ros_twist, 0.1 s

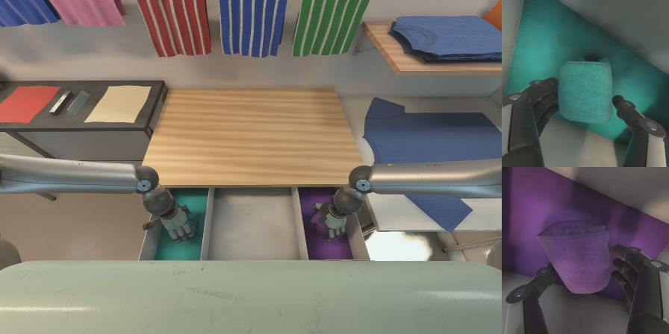R 337 -283 703, 0 -1 -100, -90 -43 1, 85, tips 0 -52 145, 23 50 146, 0 51 147, -23 50 147. L 332 269 703, -1 1 -100, 90 43 0, 84, tips 0 52 145, 23 -50 147, 0 -50 147, -23 -50 147. Base. Head 0 57. Camera 124 0 1450, 54 0 -84, 0 -100 0

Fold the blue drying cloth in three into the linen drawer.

right_twist: {linear: {x: -0.001, y: 0.000, z: 0.012}, angular: {x: 0.00, y: 0.00, z: 0.00}}
right_gripper: {position: 0.085}
right_thumb: {thumb_x: 0.000, thumb_y: 0.000, thumb_z: 0.000}
right_index: {index_x: 0.000, index_y: 0.000, index_z: 0.000}
right_middle: {middle_x: 0.000, middle_y: 0.000, middle_z: 0.000}
right_ring: {ring_x: 0.000, ring_y: 0.000, ring_z: 0.000}
left_twist: {linear: {x: 0.000, y: 0.000, z: 0.000}, angular: {x: 0.00, y: 0.00, z: 0.00}}
left_gripper: {position: 0.085}
left_thumb: {thumb_x: 0.000, thumb_y: 0.000, thumb_z: 0.000}
left_index: {index_x: 0.000, index_y: 0.000, index_z: 0.000}
left_middle: {middle_x: 0.000, middle_y: 0.000, middle_z: 0.000}
left_ring: {ring_x: 0.000, ring_y: 0.000, ring_z: 0.000}
cmd_vel: {linear: {x: 0.000, y: 0.000}, angular: {z: 0.00}}
head: {pan: 0.00, tilt: 0.00}
